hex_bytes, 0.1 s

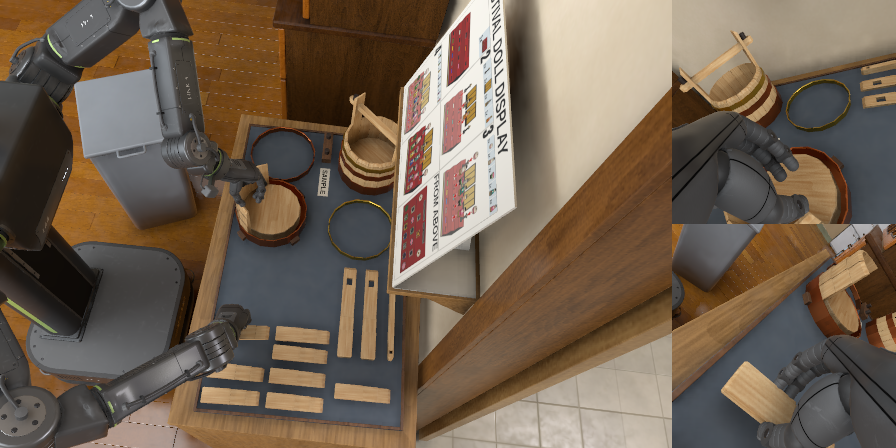R -146 1116 315, 14 99 -9, 3 9 100, 26, tips 13 20 104, 20 58 106, 6 58 105, -8 34 51, -18 33 46. L -121 991 568, 6 97 -22, -87 -5 -49, 20, tips 12 -23 105, 20 -56 106, 5 -55 105, -8 -34 54, -18 -33 49. Base. Camera 1183, 6 89 46, 100 -6 0

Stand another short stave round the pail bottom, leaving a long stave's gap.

7888AD73689D6C8787DAE8008008008008008008008008008008008008008008008737C67667638048F4BD7800800800800800800800800800800800800800800800800800800
